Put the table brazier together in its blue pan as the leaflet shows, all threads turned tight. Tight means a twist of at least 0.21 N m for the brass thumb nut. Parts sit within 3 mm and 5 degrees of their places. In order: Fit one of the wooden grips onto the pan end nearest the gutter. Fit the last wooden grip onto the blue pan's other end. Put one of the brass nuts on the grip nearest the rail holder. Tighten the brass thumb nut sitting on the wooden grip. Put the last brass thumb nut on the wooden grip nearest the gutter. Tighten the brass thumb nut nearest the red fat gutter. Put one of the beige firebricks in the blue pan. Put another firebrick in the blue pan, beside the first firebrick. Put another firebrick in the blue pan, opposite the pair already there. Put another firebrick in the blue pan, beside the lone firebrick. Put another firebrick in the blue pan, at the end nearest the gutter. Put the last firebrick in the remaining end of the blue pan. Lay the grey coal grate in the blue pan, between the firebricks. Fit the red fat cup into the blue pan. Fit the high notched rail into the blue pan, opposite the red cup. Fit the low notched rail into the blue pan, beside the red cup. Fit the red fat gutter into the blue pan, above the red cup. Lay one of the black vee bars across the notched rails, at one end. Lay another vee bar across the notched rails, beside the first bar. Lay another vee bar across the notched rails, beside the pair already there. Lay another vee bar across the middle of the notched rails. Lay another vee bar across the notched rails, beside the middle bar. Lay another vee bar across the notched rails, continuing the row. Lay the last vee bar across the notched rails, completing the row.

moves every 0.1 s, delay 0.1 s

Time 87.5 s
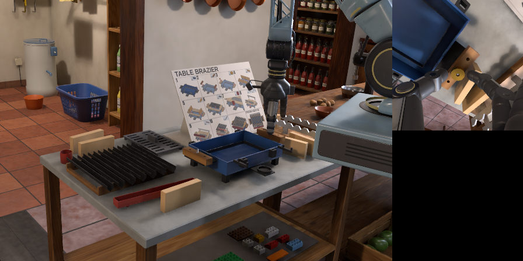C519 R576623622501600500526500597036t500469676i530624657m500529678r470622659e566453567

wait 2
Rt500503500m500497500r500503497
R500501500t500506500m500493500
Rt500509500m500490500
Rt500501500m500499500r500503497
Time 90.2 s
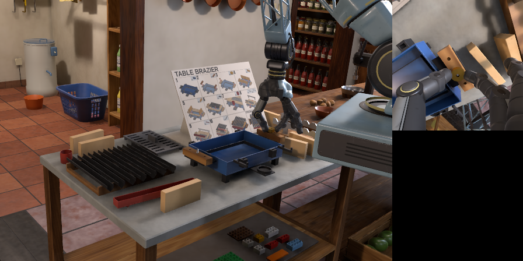C519 R576624623501600499599499512020t500477675i530594676m500521677r470595676e550461560

Rt500499500m500500501
Rm500501500
R500500500m500501500
Rt500500499
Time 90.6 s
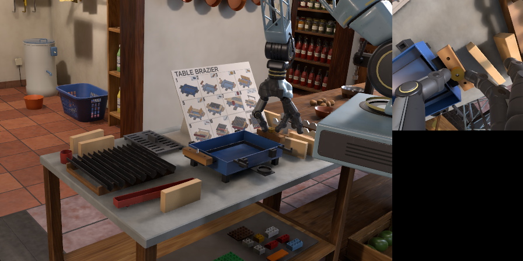C519 R576624623501600499599499511024t500475675i530594676m500522678r470595676e550461560

Rt500498500m500502500
Rt500495500i500510495m500505499r500510495
Rt500494500i500519489m500506499r500517491
Ri500520489m500504500r500517490
Rt500498501i500519487r500516489
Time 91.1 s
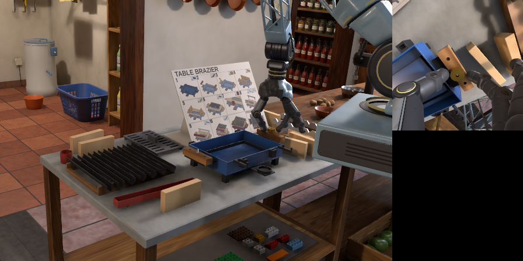C519 R576624623501600499599499510034t500470675i530606670m500528677r470606671e550461560

Ri500513491r500514489
Ri500509493r500511492
Rr500507495
Ri500502498r500503497
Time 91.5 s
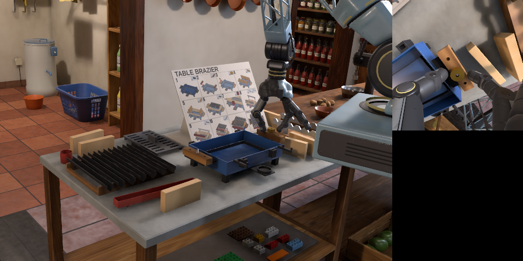C519 R576624623501600499599499510037t500469676i530624658m500529678r470623658e550461560

hold
R500495500500499500500i500502498r500501499
R500487500500497500500r500503497e499494490
R505483507500493500500i500504496r500503497e504492494
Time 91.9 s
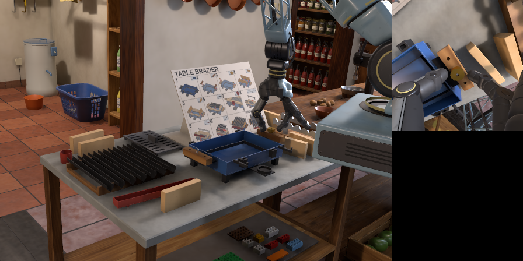C519 R576623623501600499599499511036t500469676i530622660m500529678r470621660e550461560

R512485519500486500500r500504496
R521491533500481500500t500499499m500501500
R527495544500479500500r500505496
R530498548500477500500t500499500i500504496
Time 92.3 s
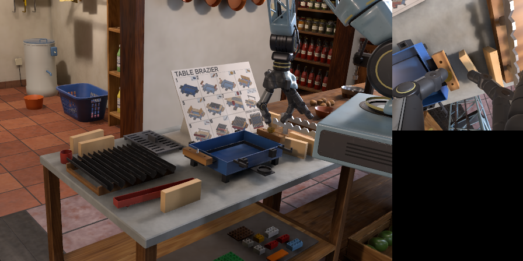C519 R582617631501600500595499531037t500469676i530622660m500529678r470621661e554458562

R530499549500473500500r500504496
R531501549500470500500r500501498
R532500550500468501500e530511537
R532500550500470501500
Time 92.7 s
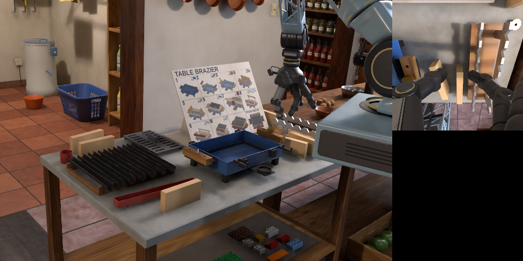C519 R595617651501600500576499565038t500468676i530622660m500530678r470624657e565462576

R531500550500473501500r500501500
R529500550501473500500r500500501
R527500552501471500500r500500501
R521500550501467501500
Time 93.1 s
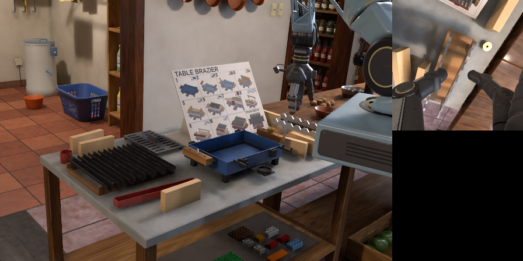C519 R606617668501600499548500588038t500468676i530622660m500530678r470626656e578468590

R513500545500464501500
R500507537501462501500
R487520529501463500500r500501499
R484533520501469500500e504528519
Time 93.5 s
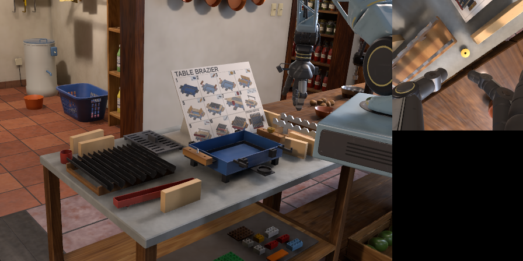C519 R612619688500600499494501600039t500468676i530622660m500530678r470623658e590475601

R490541510501477500500
R497539502501486500500r500502498
R499530498501493501500
R499518499501497501500
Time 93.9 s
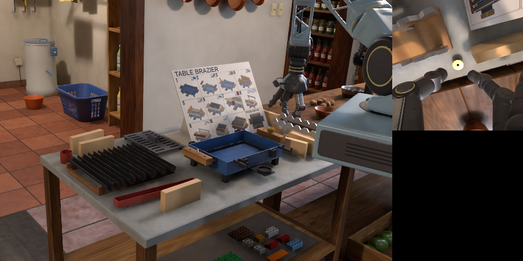C519 R609634692500600499465501594038t500468676i530622660m500530678r470623659e592486608

hold
R499501500
hold
hold
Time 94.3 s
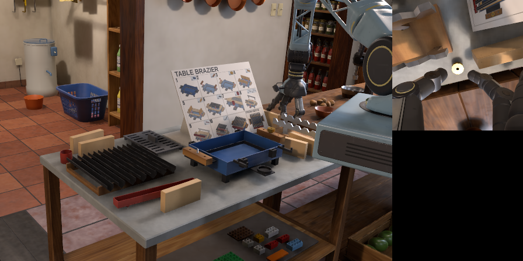C519 R608637692500600500463500593038t500468676i530622660m500530678r470623659e593489610

R500510500
R501519500500500499500t500502500i500503497m500499500r500502498
R501522500t500505500m500495500
R500515500t500505500
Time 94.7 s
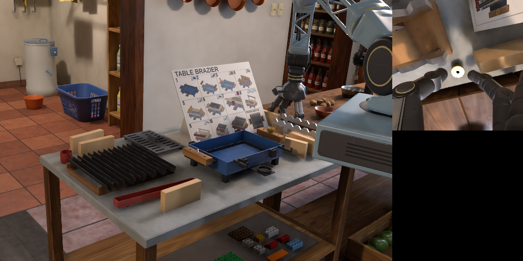C519 R608642692500600500463500593037t500469676i530622660m500529678r470622659e593491611

R500507500t500505500m500495500
Rt500505500m500495500
R500502500t500505500m500495500
Rt500509497i500502498m500489496r500501499
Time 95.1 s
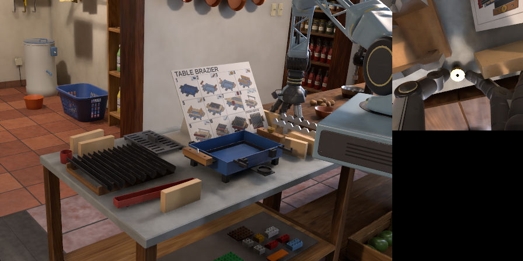C519 R608644692501600500463501593027t500473676i530621660m500524678r470622660e592494612

Rt500515494i500498501m500479491r500497502
R500498500t500516494i500494505m500477490r500493505
R500490500500499500500i500493505m500479492r500491507
R500479499500496500500i500494504m500479492r500492506
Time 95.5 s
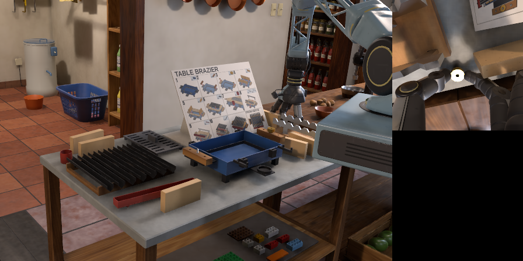C519 R608644692501600500463500593022t500476675i530615665m500521677r470616664e593493612

R500468499500493500500i500495503r500496503
R501458499500489500500t500513495r500499501
R502448498499484500500
R504448495499476500500
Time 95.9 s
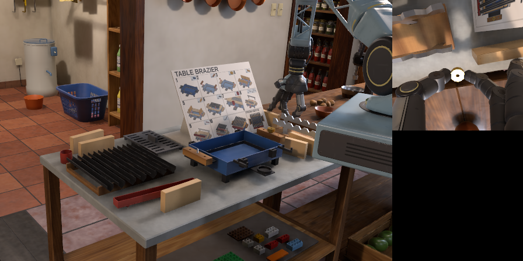C519 R609633692500600501455500589022t500476675i530604673m500521677r470607671e594485608

R506454493500468500500i500505497e516466483
R506469486500462500500
R499485478499460500500
R489496468499461499500
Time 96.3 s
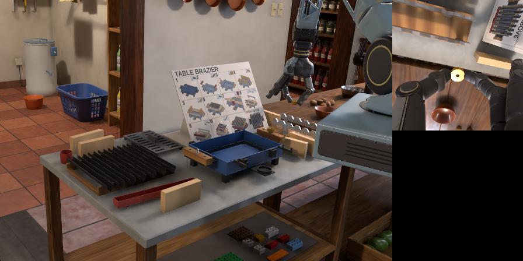C519 R610614688500600501418499558022t500476675i530607671m500521677r470608670e600471601

R477500459499463499500
R468499453500467500500
R464499452500472500500
R464499453499472500500
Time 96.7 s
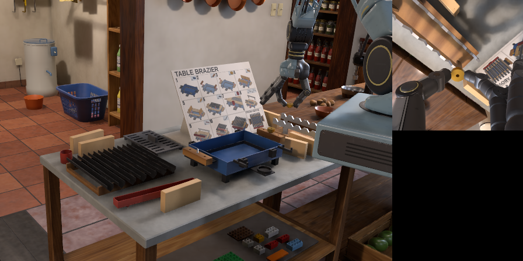C519 R600614671500600501401500511022t500476675i530608670m500521677r470608670e603461594

R462500453499468500500
R462499454499463500500e494484481
R462499454500461500500
R462499454500460500500
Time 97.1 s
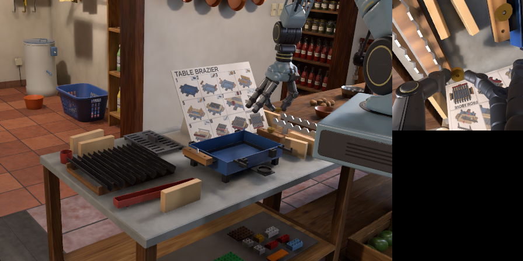C519 R587614655500600501404500472022t500476675i530608670m500521677r470608670e600454586

R462500453499460500500
R463499454499459500500
R462500453499459500500
R462499454500460500500
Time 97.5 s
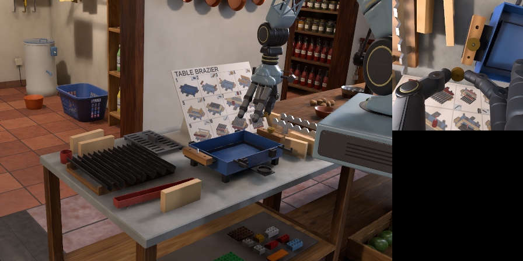C519 R569614635500600501441501419022t500476675i530608670m500521677r470608670e598449579

R462500453500460500500
R462500453500461500500
R462500453499461500500
R462499454499462500500e488496490
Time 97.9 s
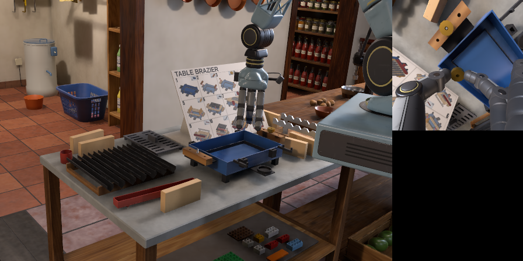C519 R553614616500600501493501400022t500476675i530608670m500521677r470608670e594446574

R463499454499463501500e486497490
R462499454500464501500e485498490
R463500453500465501500e485500491
R462500453500466500500
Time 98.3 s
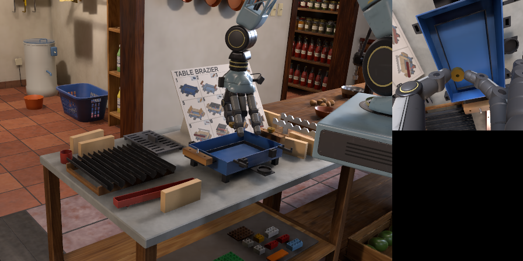C519 R538614598500600501544501410022t500476675i530608670m500521677r470608670e588444570

R462500453499468500500
R462500453499471500500
R463500454499474501500
R465501456500477501500
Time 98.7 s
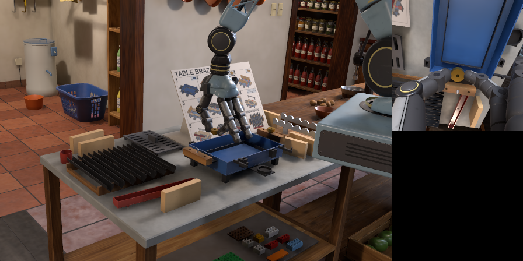C519 R524614582500600501575500434022t500476675i530608670m500521677r470608670e580445566

R468502460500479501500
R476506470500482500500
R487512484499487500500
R496512495499492501500
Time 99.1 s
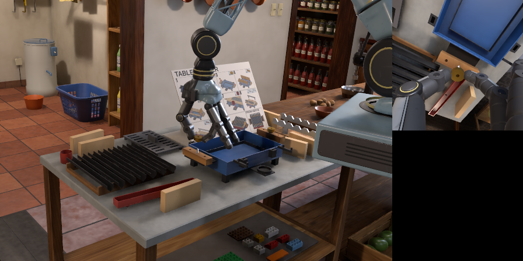C519 R510616566500600501592501462022t500476675i530608670m500521677r470608670e572448563

R500507500
R500501499500499501500
hold
hold
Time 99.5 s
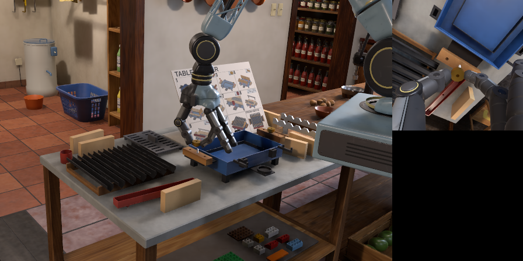C519 R509618565499600500594501467022t500476675i530608670m500521677r470608670e570450565

R501500501
hold
R501500501
R501500501
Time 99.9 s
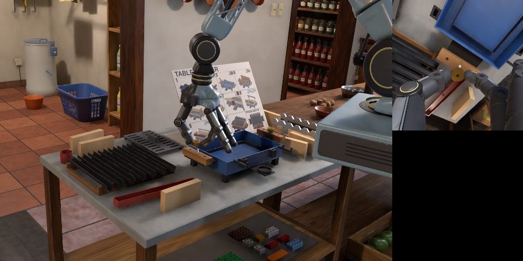C519 R509619565498600500594501467022t500476675i530608670m500521677r470608670e570450565

hold
hold
hold
R502503500501500498500
R503506500501499497500
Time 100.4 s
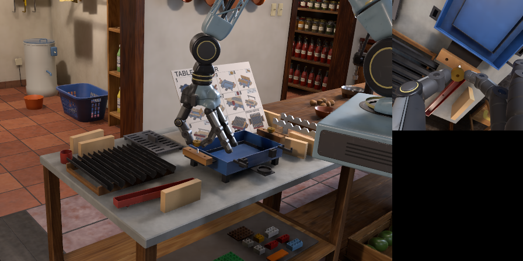C519 R510619566499600500594501466022t500476675i530608670m500521677r470608670e570450565

R502507500
R501506500
R501505500
R500505500
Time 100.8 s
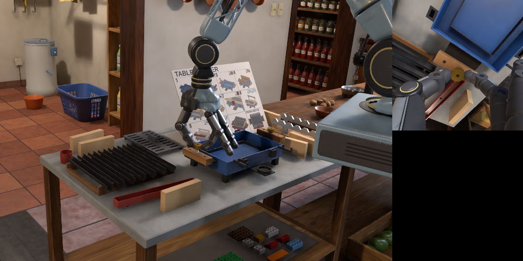C519 R511621566501600501595499467022t500476675i530608670m500521677r470608670e567452565

hold
hold
hold
hold
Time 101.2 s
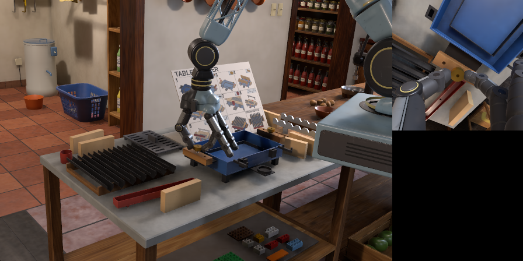C519 R511622566501600501594499467022t500476675i530608670m500521677r470608670e566453566

hold
R500500499
hold
hold
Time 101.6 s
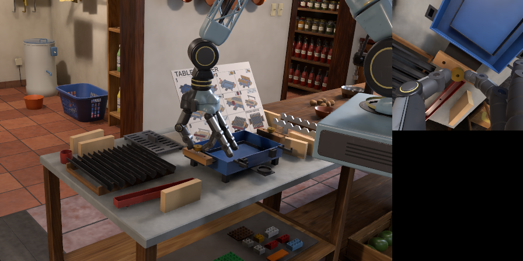C519 R511622566501600501594499467022t500476675i530608670m500521677r470608670e566452566

hold
R500501500
R500502500
R500503500500499500500
R500503500
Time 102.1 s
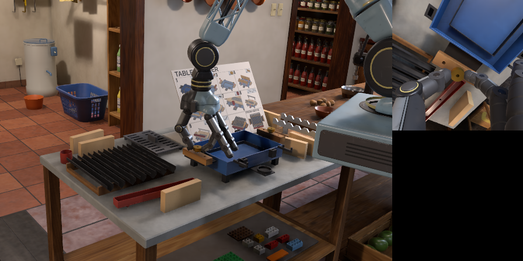C519 R511623566501600501594499467022t500476675i530608670m500521677r470608670e566453566

hold
hold
R500501500500511500500t500519493m500470487
R500501500500524500500t500520492m500468485e491497486
R500501499500539500500
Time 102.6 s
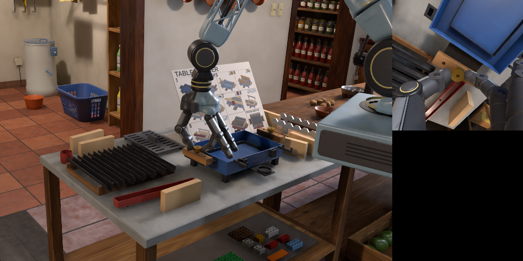C519 R511623566501600501593499464021t500477675i530608670m500521677r470608670e565453565

R500501499501550500500t500521492m500468485r500499500
R500501500501556500500
R500501500501558500500
R500501500500558501500r500495503
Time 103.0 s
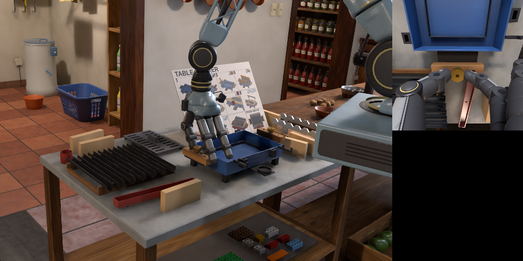C519 R511623566501600501554500416021t500477675i530608670m500521677r470607671e560451557

R500501500501557500500r500493504
R500501500501557500500
R500501500501557500500e485499473
R501501500500558500500r500497501
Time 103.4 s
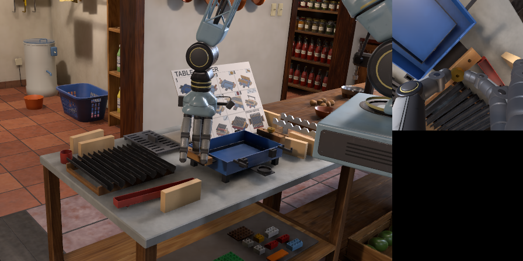C519 R510623566501600501487501401021t500477675i530608670m500521677r470602673e555449548

R501501500500558500500
R500501500501557500500r500497501
R501501500501557500500r500497501
R501501500501557500500e485503473
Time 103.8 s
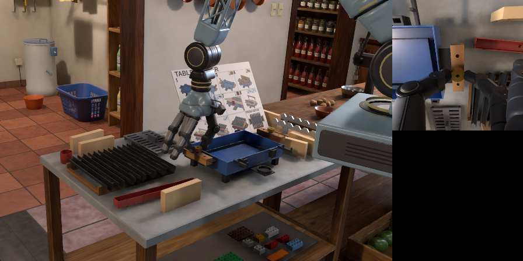C519 R510623566501600500414501449020t500477675i530608670m500521677r470598675e550449539

R501501501501557500500
R501501500501557500500
R501501501501558500500
R501501501501558500500
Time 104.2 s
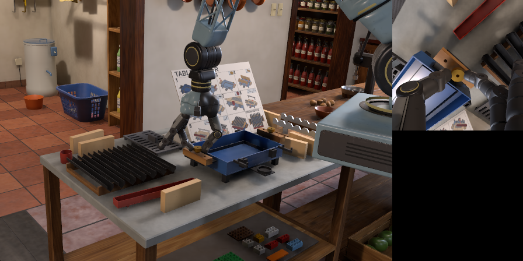C519 R510623565501600501401501515020t500477675i530608670m500521677r470596676e545450529

R501501500501557500500
R501501500501557500500e486508471
R501501500501557500500
R501501500501557500500
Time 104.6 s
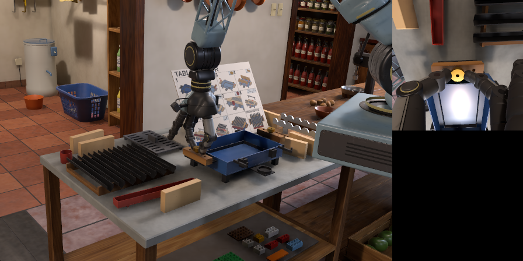C519 R510623565501600501451500587020t500477675i530608670m500521677r470596676e539453518

R501500501501557501500e486511471
R501500501501556501500
R501501501501555500500
R502501501501553500500
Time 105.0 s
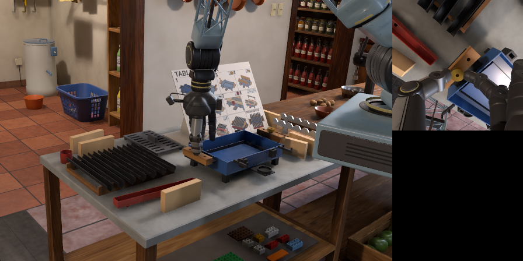C519 R510623565501600501518499598020t500477675i530608670m500520677r470596676e533457507

R502500501501552500500t500520492m500470486r500499501
R502500501501551500500e488516474
R502501501501550500500
R502501501501549500500
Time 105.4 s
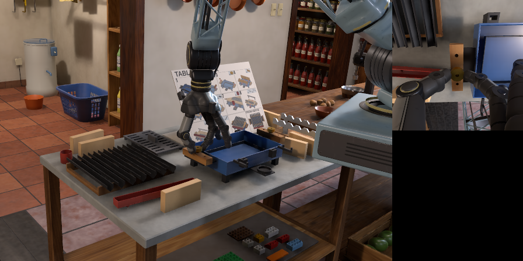C519 R510623565501600500585499552020t500476675i530608670m500520677r470595676e528463497

R502500501501548500500m500471487
R502500502501548500500e489518477
R502500501501547500500
R502501501501547500500
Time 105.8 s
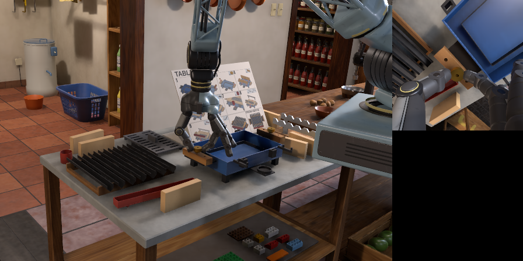C519 R510623565501600500600499495020t500476675i530608670m500520677r470595677e524469488

R502501502501543500500
R502500502501536500500
R502500501501523500500e496510490
R503500501500510500500
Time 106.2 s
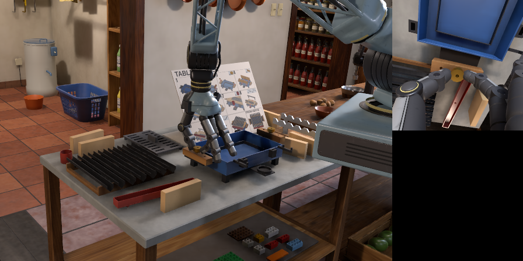C519 R510623565501600500575500434020t500477675i530608670m500520677r470595677e521474482

hold
R502500502500500500500t500520492m500472487
hold
R502500501t500514495m500480492
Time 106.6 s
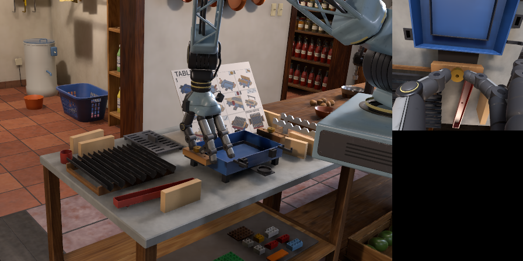C519 R510623565500600500568500427020t500477675i530608670m500520677r470595677e520476481

R500499501t500504499m500494498
R499498500t500499500m500500501
R499499500m500500499
R499499500500497500500t500499500m500500499
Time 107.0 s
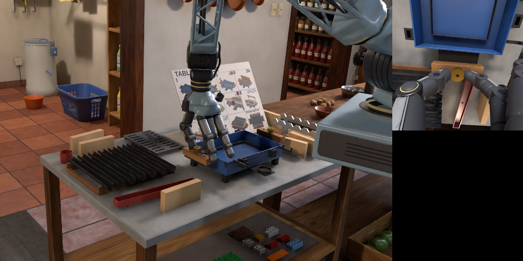C519 R510623565501600501568500427023t500476676i530608670m500522677r470595677e521476480

R499499499500488499500t500499500m500500499
R499499499500476499500t500496500m500502500
R500499500499464500500t500495500i500506496m500505500r500511494e506488512
R500499501499457500500t500495500i500507495m500506501r500517491
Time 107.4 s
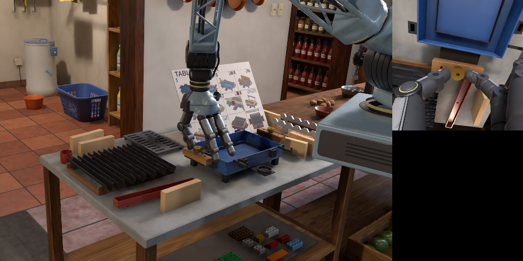C519 R509623565501600501579499439026t500474676i530608670m500523677r470595677e521474481

R501499500499453500500m500504501r500521487
R500499500499453500500i500510492r500516489
R501500500499453499500i500509492m500501500r500511491e508485519
R500500500500452499500i500509492r500509493
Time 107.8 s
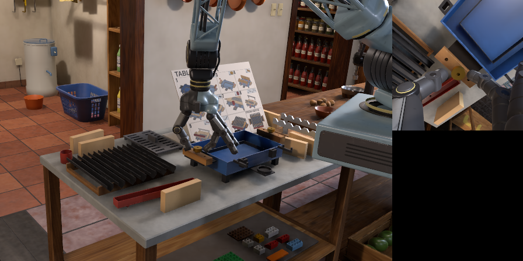C519 R509622565501600501600499497036t500469676i530615665m500528678r470615665e525467489

R500500500500451500500i500505496r500506495
R501499501499450500500i500505496r500504497e510485524
R501499502499450500500i500505496r500501499
R500500500499449499500i500503497r500502498
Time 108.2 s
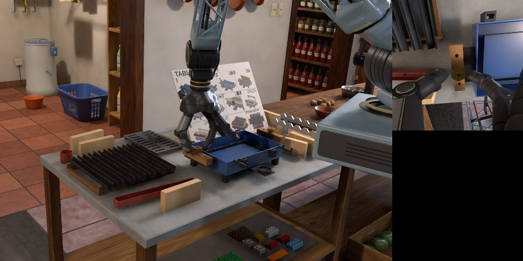C519 R510622565501600501579499562037t500469676i530621660m500529678r470623658e529461498

R500500499499449499500i500502498
R501499500499448499500
R500499500499447500500e513488526
R500500500499446500500r500503497
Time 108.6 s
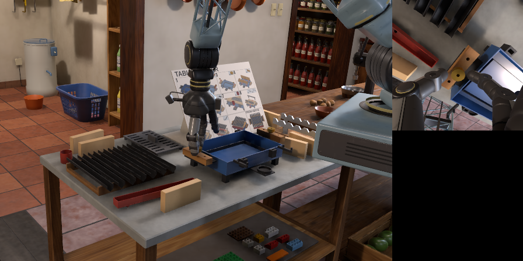C519 R510623565501600501527499596037t500469676i530624658m500529678r470623659e534456507

R500500500499445500500
R500500501499444499500
R501499501499444499500
R501500500499444500500
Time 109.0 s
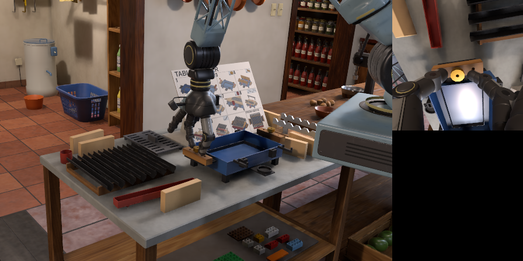C519 R510623565501600501443500582037t500469676i530624657m500529678r470623659e540452518

R500500500499444500500e513495525
R500499500499444500500
R500500499499444499500
R501500500499444499500
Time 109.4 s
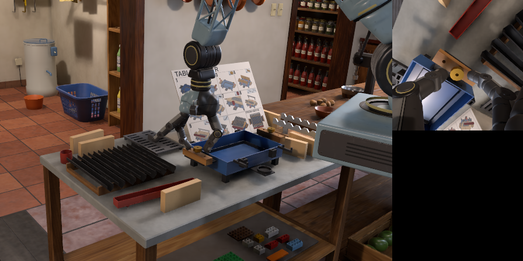C519 R510623565501600501401501517037t500469676i530624657m500529678r470622659e545450528

R500500501499444500500
R500499501499444500500
R500500500499444500500e511499521
R500500500499444500500
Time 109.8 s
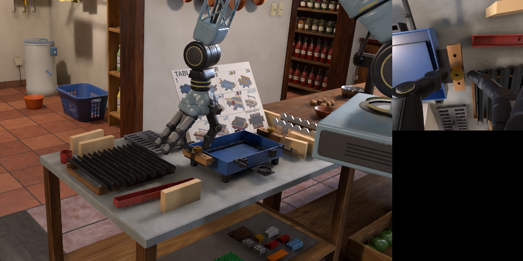C519 R510623565501600501414501450037t500469676i530624657m500529678r470622659e551449538

R500500499499444500500
R501500500500444500500
R501500500500445500500
R500501500500444500500
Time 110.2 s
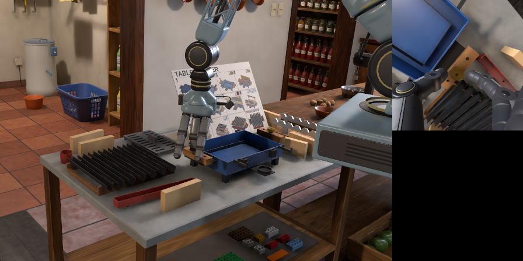C519 R510623565501600501486501401037t500469676i530624657m500529678r470622659e555449547

R500501500499444500500
R500501500499450500500
R500501500500461500500
R500501500500475500500
